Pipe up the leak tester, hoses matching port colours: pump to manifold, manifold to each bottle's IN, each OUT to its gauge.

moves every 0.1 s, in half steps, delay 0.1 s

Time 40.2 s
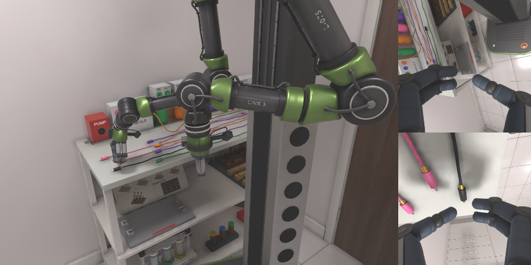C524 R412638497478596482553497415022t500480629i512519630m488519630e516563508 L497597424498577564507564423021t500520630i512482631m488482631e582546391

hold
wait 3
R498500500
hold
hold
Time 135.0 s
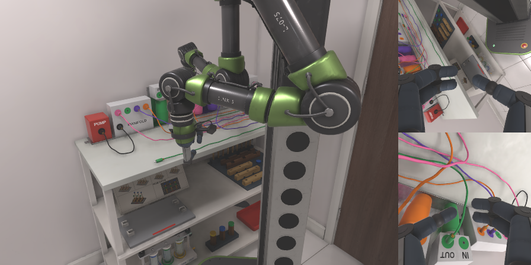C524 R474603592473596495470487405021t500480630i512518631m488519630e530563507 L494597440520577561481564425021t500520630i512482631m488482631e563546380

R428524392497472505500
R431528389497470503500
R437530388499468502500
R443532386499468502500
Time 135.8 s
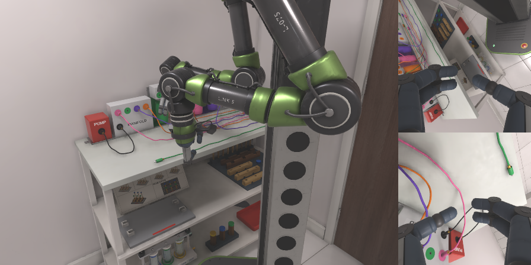C524 R453614551476596485508486401021t500480630i512518631m488519630e546561505 L494597440520577561481564425021t500520630i512482631m488482631e563546380

R479550380503460503500
R487554380505460505500
R497560381507460504500
R505566386508460506500
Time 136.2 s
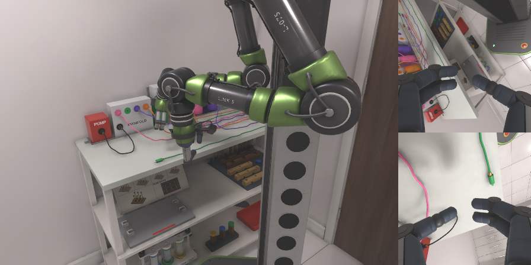C524 R450623530478596483532490406021t500480630i512518631m488519630e553559512 L494597440520577561481564425021t500520630i512482631m488482631e563546380

R514568400508462506500
R519566417506466507500
R517556444505474505500
R510544467503482503500
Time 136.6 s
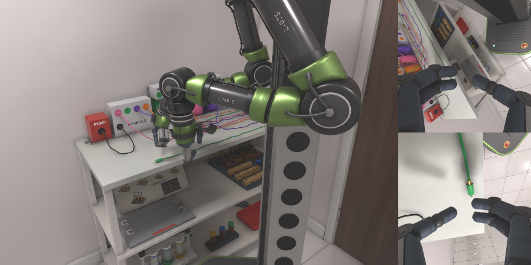C524 R453635514478596483551496414021t500480630i512518631m488519630e556558520 L494597440520577561481564425021t500520630i512482631m488482631e563546380

R505526486
hold
hold
R500500500
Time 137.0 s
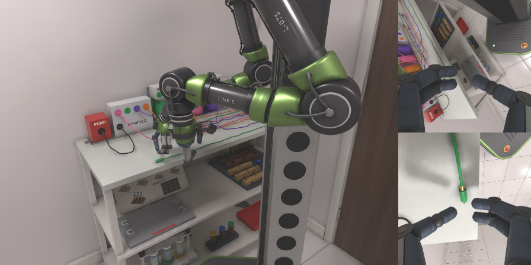C524 R453638512478596482555497416021t500480630i512518631m488519630e556558521 L494597440520577561481564425021t500520630i512482631m488482631e563546380

hold
R500502500
R500512500
R500526502500498500500
R500536502
R501540504
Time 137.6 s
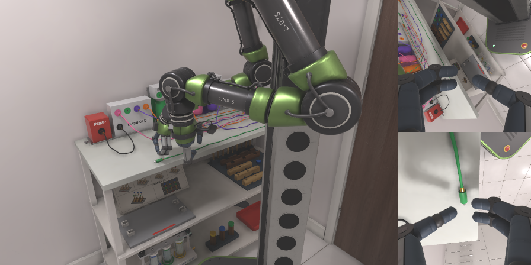C524 R453641512478596482555497417021t500480630i512518631m488519630e555559520 L494597440520577561481564425021t500520630i512482631m488482631e563546380

R500536502500498500500
R500530502
R500524500
R502520500
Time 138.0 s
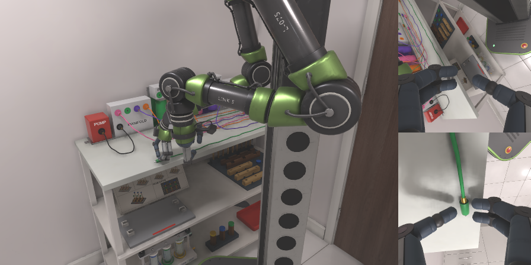C524 R453647513479596482556497417021t500480630i512518631m488519630e553559520 L494597440520577561481564425021t500520630i512482631m488482631e563546380

hold
hold
hold
Rt500505500i500495500m500495500
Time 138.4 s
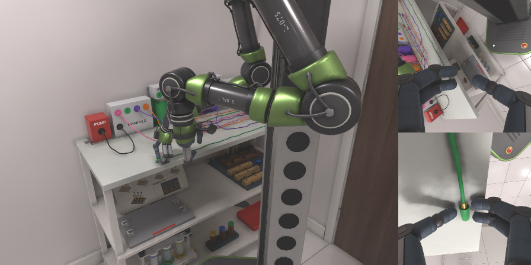C524 R453649513478596482556497417021t500480630i512518630m488519630e553559520 L494597440520577561481564425021t500520630i512482631m488482631e563546380

hold
Rt500505500
Rt500505500i500496500m500495500
Rt500505500i500496500m500495500
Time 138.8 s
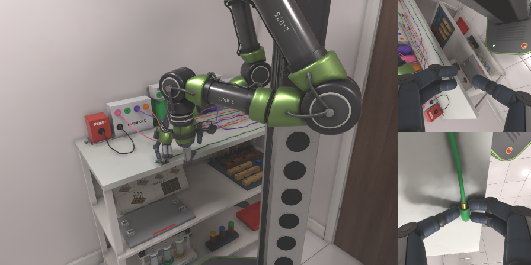C524 R453649513479596482556497417011t500486629i512513630m488514630e553559520 L494597440520577561481564425021t500520630i512482631m488482631e563546380

Rt500499500i500499501
Rt500505497i500497499m500496498
R500502500t500511492i500493496m500492495
Rt500517488i500489494m500489493
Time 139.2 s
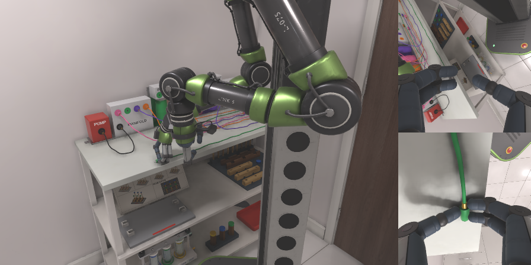C524 R453649512479596482556497417008t500487629i512512630m488512631e553559520 L494597440520577561481564425021t500520630i512482631m488482631e563546380

Rt500515490i500489494
Ri500488494m500488493
hold
hold
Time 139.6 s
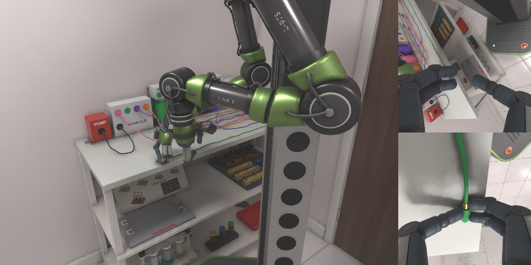C524 R453649513479596482556497417005t500490626i512512630m488512631e553559520 L494597440520577561481564425021t500520630i512482631m488482631e563546380

hold
hold
hold
R500492502500502500500
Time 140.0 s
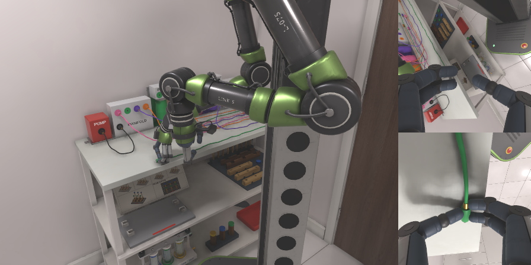C524 R453649513479596482556497417005t500490626i512512630m488512631e553559520 L494597440520577561481564425021t500520630i512482631m488482631e563546380

R499474502500504500500
R494454508500514500500t500511494i500489494m500489493
R489442513500524500500t500508496i500491495m500491494
R485440522500536500500
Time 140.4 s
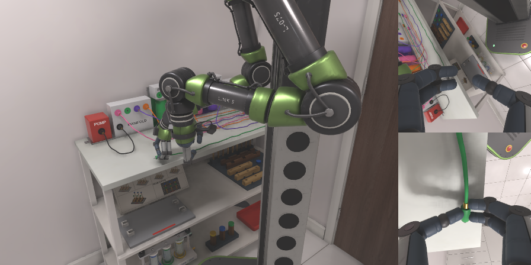C524 R453642514477596483550497413005t500490626i512513630m488512631e554559520 L494597440520577561481564425021t500520630i512482631m488482631e563546380

R480448528502542500500
R476456535502546500500
R472464538501546498500t500509495m500490494
R469468543501546498500m500491494
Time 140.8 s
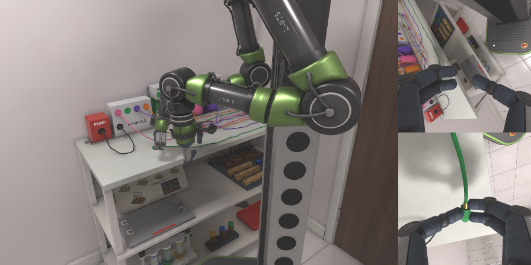C524 R449634520474596490525497403006t500490627i512513630m488513631e551560519 L494597440520577561481564425021t500520630i512482631m488482631e563546380

R466470547501546498500
R464472554501546498500
R460474561501546498500
R452474572501546498500i500490495m500490494
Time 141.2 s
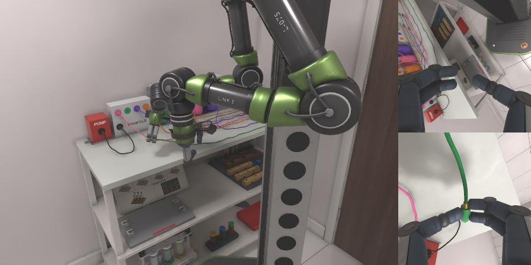C524 R442629529474597498497497400006t500490627i512513630m488513631e542562516 L494597440520577561481564425021t500520630i512482631m488482631e563546380

R446474581501546498500i500491496m500491495
R440472591501548496500i500491495
R436468598501548496500i500490495m500490494
R435466603501546496500
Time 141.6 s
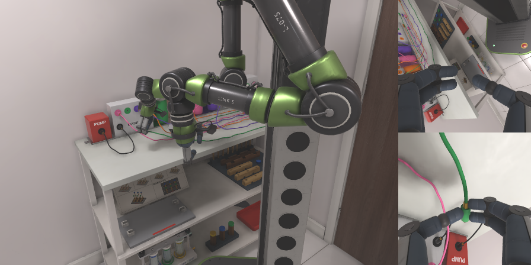C524 R432624544476597505469498405006t500490627i512513631m488513631e525564515 L494597440520577561481564425021t500520630i512482631m488482631e563546380

R437464604501546496500t500511494i500489494m500489493
R442466599501546498500t500510494
R448468589501546498500t500511494
R455474577501544498500t500509495i500490495m500490494
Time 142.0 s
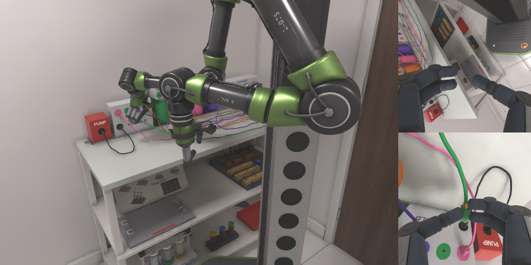C524 R421618562481597512443499418005t500490626i512513631m488513631e506562520 L494597440520577561481564425021t500520630i512482631m488482631e563546380

R463480567501540498500t500508496i500491495
R470490555501534498500
R477498541502526500500
R486500526500516500500
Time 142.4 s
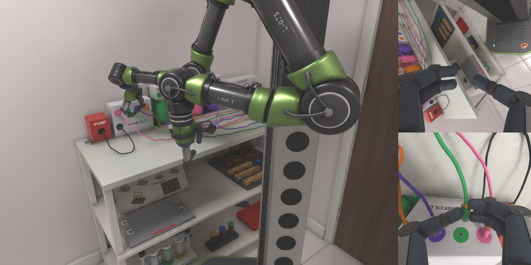C524 R415616573485598516427500432006t500490627i512513631m488513631e493558526 L494597440520577561481564425021t500520630i512482631m488482631e563546380

hold
R499498504
hold
hold
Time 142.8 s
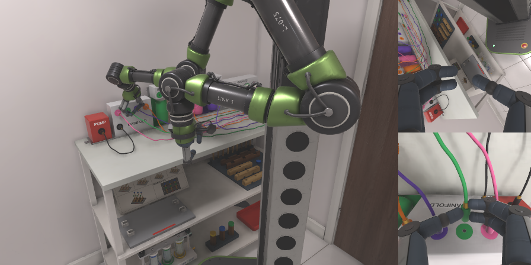C524 R414616575485598516425500434006t500490627i512513631m488513631e491557527 L494597440520577561481564425021t500520630i512482631m488482631e563546380

R496500507
R490500517
R485500524
R485498524500502500500
